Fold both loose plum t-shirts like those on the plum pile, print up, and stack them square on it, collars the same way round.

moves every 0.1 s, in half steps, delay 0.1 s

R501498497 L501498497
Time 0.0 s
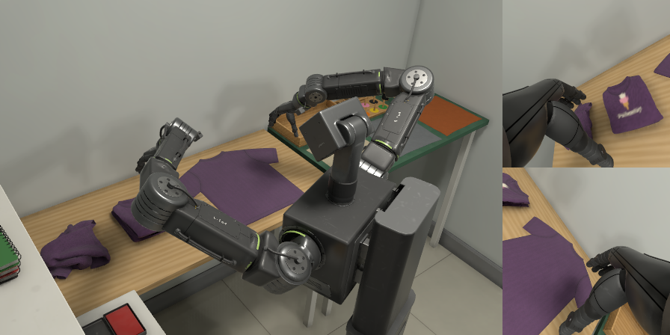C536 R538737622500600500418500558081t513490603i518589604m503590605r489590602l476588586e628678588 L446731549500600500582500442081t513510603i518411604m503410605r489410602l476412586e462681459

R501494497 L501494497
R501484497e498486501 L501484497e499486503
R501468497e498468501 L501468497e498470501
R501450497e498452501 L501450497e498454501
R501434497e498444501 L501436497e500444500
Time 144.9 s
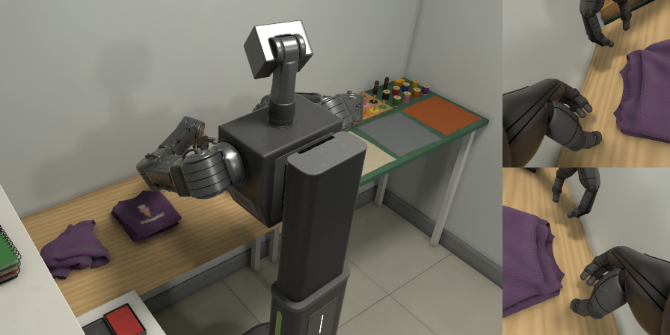C536 R506781666500600500401500515030t512518604i518561605m503560605r489561602l477563592e590718627 L469781642499600499485499401030t512482604i518439606m503439606r490439602l477437592e445728548

hold
hold
hold
hold
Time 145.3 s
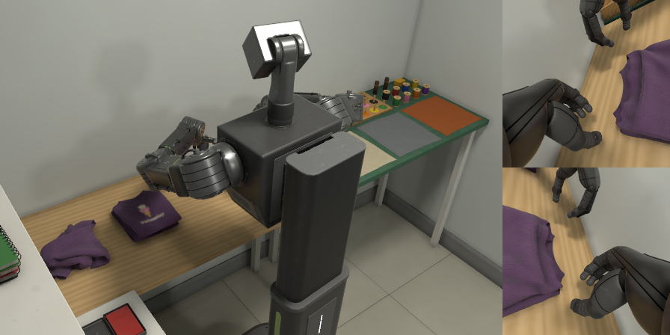C536 R506781666500600500401500515030t512518604i518561605m503560605r489561602l477563592e590718627 L469781642499600499486499401030t512482604i518439606m503439606r490439602l477437592e445728548

hold
R504496476502492499500m500501500r500501500 L502498495502508499500r500499500
R508494456501482497500t500499500i500501500m500502500r500502500l500501500 L505498491504516498500t500501500i500499500m500499500r500498500l500499500
R511494437501474497500 L506498490504522498500
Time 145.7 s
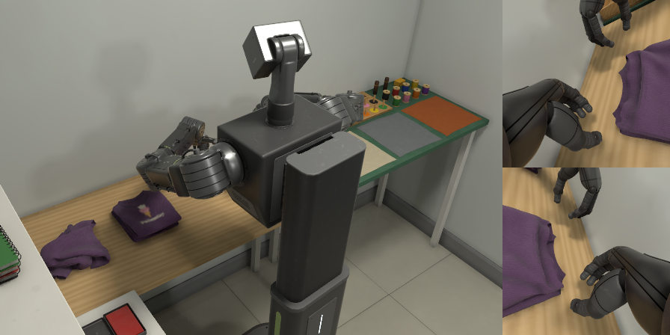C536 R506781666500600500401500515030t512518604i518561605m503560605r489561602l477563592e591718627 L469781642500600499485499401030t512482604i518439606m503439606r490439602l477437592e445728548

R511494426501468497500t500498500i500502500m500502500r500502500l500502500 L507498488503526496500t500502500i500498500m500498500r500498500l500498500
R508494420503466496500 L509500487505528496500
R505494415502462495500t501498500i500502500m500502500r500502500l500502500 L511502486505532496500t501502500i500498500m500498500r500498500l500498500
R502496412502460495500 L514502487505534496500r500499500
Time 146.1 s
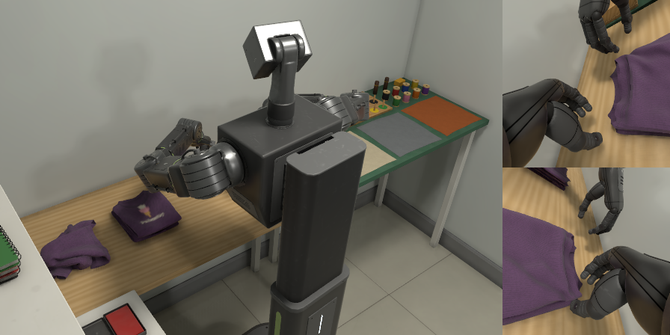C536 R508780654502600502400502497034t512516604i518563605m503563605r489563602l477565592e594716626 L471781641501600501470502405034t512484604i518437606m503437606r490437602l477435592e444728547

R500496409502458495500t500498500i500502500l500502500 L514502487505534496500t500502500i500498500m500498500r500498500l500498500
R494498410502458495500 L515502486506536495500t500502500r500499500
R489498410501458493500t500498500m500501500r500501500 L515502486506536495500
R484502412501460493500t500499500 L516506483506534495500
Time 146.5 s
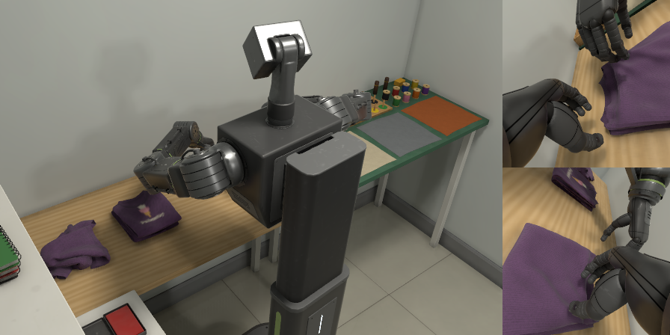C536 R508780641504600504403505475037t512515604i518565605m503564605r489564602l477567592e596716625 L473782639504600503453505412037t513485604i518436606m503435606r490435602l477433592e444729546

R480506414502460490500t500499500l500501500 L517508485508532494500t500501500r500499500l500499500
R479514417502462490500 L519512484510530493500
R477520420504464489500i500501500 L520516486511530495500i500499500
R474526424504468489500 L520520486511528495500
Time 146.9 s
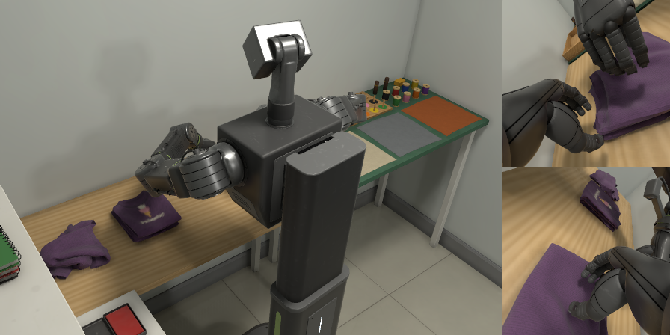C536 R505781628508599506411510455039t512514604i518565605m503565605r489565602l477567592e593718626 L476784637508599507438510422038t513486604i518435606m503435606r490434602l477433592e445731545

R474530428505470491500t500499500m500501500r500501500 L520522486509526496500m500499500
R472532434503472492500 L520522486509524496500
R474532442503474492500 L519520489509522496500
R480522459502482495500
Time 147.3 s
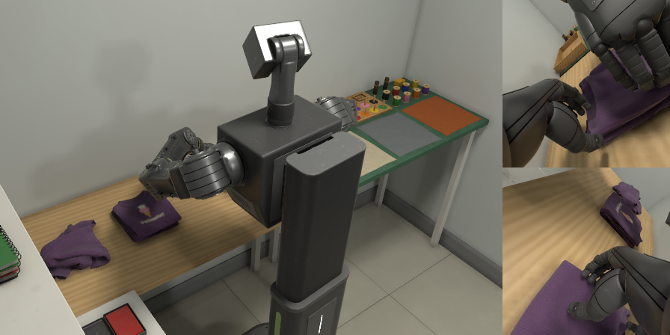C536 R501786617512599510421516441040t512513604i518565605m503566605r489566602l477567592e586723626 L479787636512599510428516433039t513486604i518435606m503434606r490434602l477433592e447733545

hold
L503502496
hold
hold
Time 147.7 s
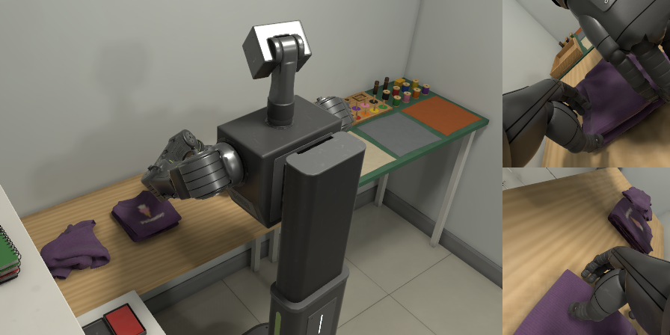C536 R499788613513598511425517437040t512513604i518566605m503566605r489566602l477567592e581726626 L480789635513598512425518436039t513486604i518435606m503434606r490434602l477433592e449734545

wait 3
R499500498 L498498496
R496500497
L496498497
hold
hold
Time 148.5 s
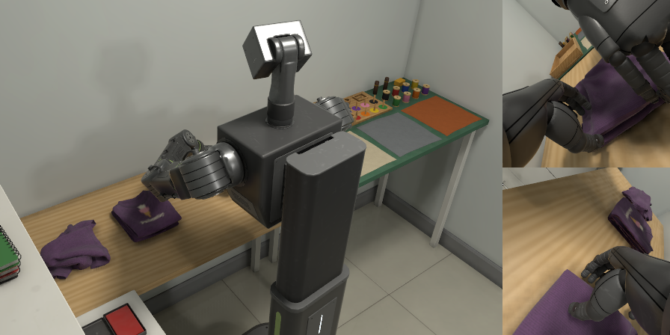C536 R498789613513598511425517437040t512513604i518566605m503566605r489566602l477567592e581726626 L480789635513598512425518436039t513486604i518435606m503434606r490434602l477433592e449734545

hold
R499506498 L501506497e503494505
R499514498 L503514496e504494509
R499520498 L503520496e507494510
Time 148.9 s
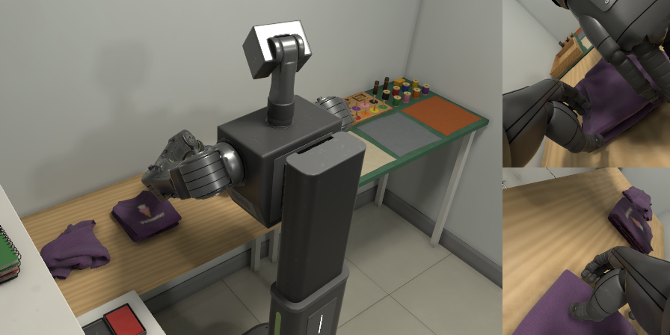C536 R498789613513598511425517437040t512513604i518566605m503566605r489566602l477567592e581727626 L480789635513598512425518436039t513486604i518435606m503434606r490434602l477433592e449734545

R498522496 L503522496e507496510
R498522496 L503522496500502500500
R498522496e491504500 L502522495
hold
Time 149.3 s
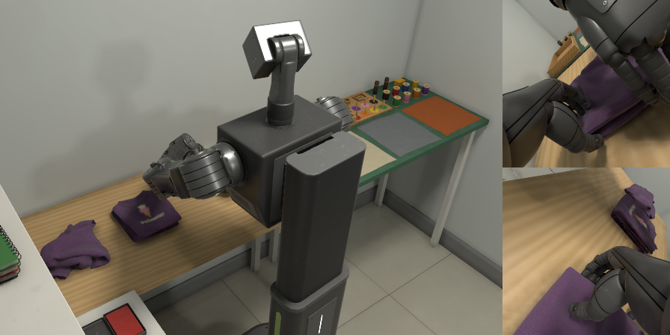C536 R498793613513598511425517437040t512513604i518566605m503566605r489566602l477567592e580728625 L481793635513598511425518437039t513486604i518435606m503434606r490434602l477433592e450733546

R499508498 L500508496
hold
hold
hold
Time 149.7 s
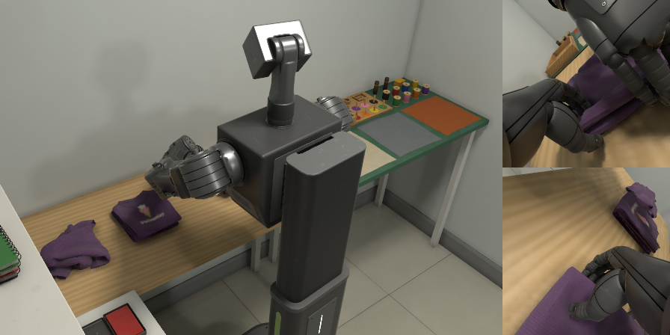C536 R498794614513598511425517437041t512513604i518566605m503566605r489566602l477567592e579728625 L481795635513598511424518437039t513486604i518434606m503434606r490434602l477433592e451734547

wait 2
R501500497t501501500 L501500497
R501502497 L501502497
L501504497
R501502497 L501504497
R499502498t500501500 Lt500501500
R499504498
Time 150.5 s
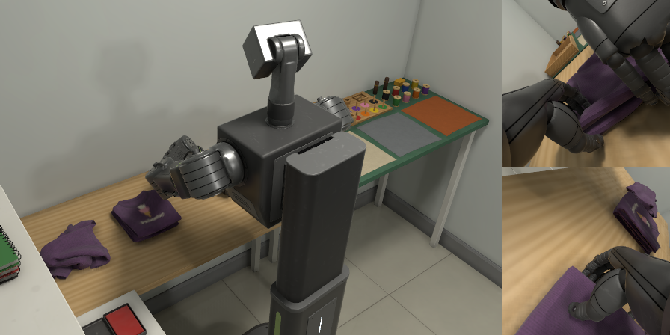C536 R498795613513598511425517437040t513513604i518566605m503566605r489566602l477567592e579728625 L481795635513598511424518437040t512486604i518434606m503434606r490434602l477433592e452734547

hold
L501504497
hold
Rm501500500
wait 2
R502504499498500501500i500502500 L501504497496498502500
R503504501494500505500 L502506499494498505500
